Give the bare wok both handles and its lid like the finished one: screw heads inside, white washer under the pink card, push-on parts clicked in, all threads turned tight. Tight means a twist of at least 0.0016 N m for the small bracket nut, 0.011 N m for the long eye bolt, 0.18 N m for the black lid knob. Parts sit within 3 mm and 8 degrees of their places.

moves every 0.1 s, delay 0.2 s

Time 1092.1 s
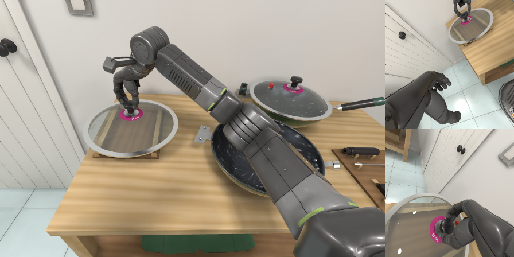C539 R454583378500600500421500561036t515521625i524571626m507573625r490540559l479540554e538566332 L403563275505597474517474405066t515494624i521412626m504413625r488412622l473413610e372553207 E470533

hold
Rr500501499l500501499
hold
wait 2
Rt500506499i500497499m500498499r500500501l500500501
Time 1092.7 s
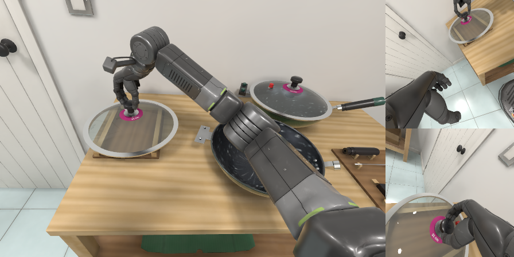C539 R454583378500600500421500561036t515521625i524571626m507573625r490542556l478542551e538566332 L403563275505597474517474405066t515494624i521412626m504413625r488412622l473413610e372553207 E470533

Rt500497500i502503500m499504500r500499502
Rt500495500i502504500m499505500r500499502l500499502
Rt497496500i504502500m502504500r500499502
Rt494498500i506499500m505502500r500500502l501499502
Rt492500500i507496500m508501500r500500502
Rt494502500i505496500m506500500r500500502l501500502
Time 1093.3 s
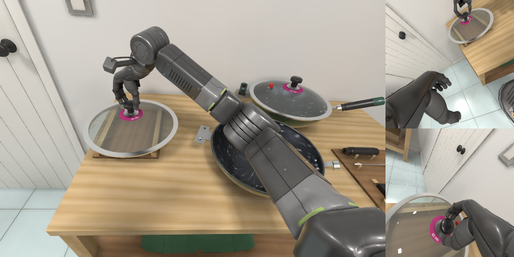C539 R454583378500600500421500561044t513517625i527575625m507578625r490541559l478541553e538566332 L403563275505597474517474405066t515494624i521412626m504413625r488412622l473413610e372553207 E470533

Rt497505500i501495500m503498500l500500501
Rt501510499i497494499m500494499l500500501
Rt503512499i495492499m499491499r500500501
Rt505510499i496495499
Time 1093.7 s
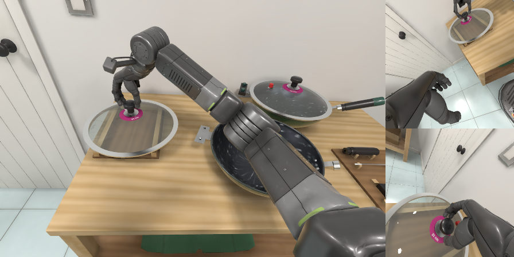C539 R454583378500600500421500561036t507521624i532568625m514576625r490541561l478541555e538566332 L403563275505597474517474405066t515494624i521412626m504413625r488412622l473413610e372553207 E470533

Rm498494499
Rt507509499i496497500m497494499
Rt508510499i495498500m495494499
Rt509510498i493498499m494493499l500500501
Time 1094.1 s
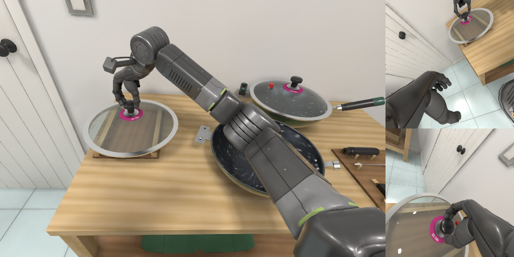C539 R454583379500600500421500561034t508522625i530567625m513574625r490541562l478541556e538566332 L403564275505597474517474405066t515494624i521412626m504413625r488412622l473413610e372553207 E470533

Rt509511498i493498499m493492499
Rt509511498i492497499m493492499r500500501
Rt507512498i493496499m495492498
Rt506512498i495496499m496492498
